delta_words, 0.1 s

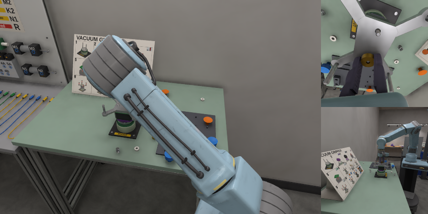R -119 516 674, -1 100 1, -34 -2 94, 22. Base. Camera 651, 1 62 78, 100 -2 0

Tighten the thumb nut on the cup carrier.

R right 2 up 2 away 1 cw 9 close 11 B500500500
